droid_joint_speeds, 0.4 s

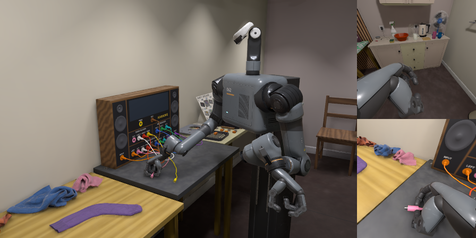R joints -24 39 -19 109 -2 -44 95, 438 -337 2, 25 38 -89, 66 -74 -12, 0, tips 16 34 107, 25 56 108, 6 44 67, -13 40 59. L joints -20 3 13 136 -31 -100 114, 316 497 212, 50 23 -84, 60 -79 13, 11, tips 18 -27 108, 26 -65 109, 6 -44 75, -13 -40 67. Torso joints 772. Base. Camera 917 1051 702, -41 -88 -25, -91 42 -1

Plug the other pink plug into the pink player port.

[-0.04, -0.12, 0.14, 0.30, -0.01, -0.52, 0.21, 1.00, -0.002, -0.011, 0.006, 0.001, 0.010, 0.007, 0.000, 0.003, -0.008, 0.000, 0.005, -0.005, 0.00, 0.00, 0.00, 0.00, 0.00, 0.00, 0.00, 0.89, 0.000, 0.000, 0.000, 0.000, 0.000, 0.000, 0.000, 0.000, 0.000, 0.000, 0.000, 0.000, 0.000, 0.000, 0.000, 0.000]
